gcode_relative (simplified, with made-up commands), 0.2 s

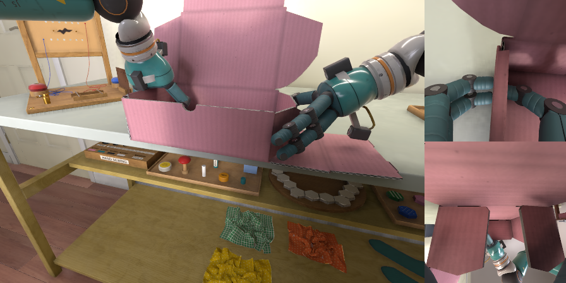R 523 27 816, -6 87 -50, -100 -7 0, 126, tips 0 -101 126, 12 100 130, -12 103 128. L 573 252 794, 47 1 -88, 0 -100 -1, 4, tips 0 13 129, 12 -8 129, -12 -9 130. Base. Head 17 25. Camera 183 27 936, 86 26 -43, 29 -96 0

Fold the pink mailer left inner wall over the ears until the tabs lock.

T1 G91 G1 X0.5 Y0.1 Z0.0
T2 G91 G1 X0.0 Y0.0 Z0.0 A-0.1 B-0.2 C0.4 S0.2
